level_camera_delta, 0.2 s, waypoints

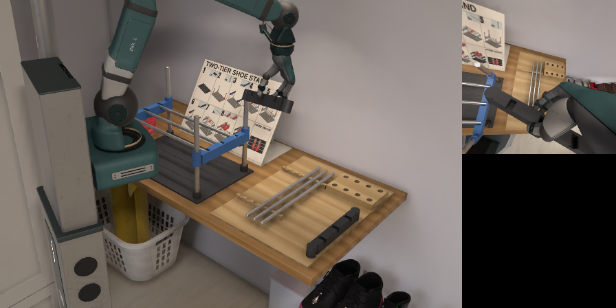R 109 567 1376, -59 80 -14, 78 61 18, 20, tips 15 29 124, 24 63 125, 7 65 125. Base. Camera 929, 1 48 88, 100 -2 0

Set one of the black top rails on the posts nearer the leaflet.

R483498518502525495485t502519494i498490497m499489496 B500500500
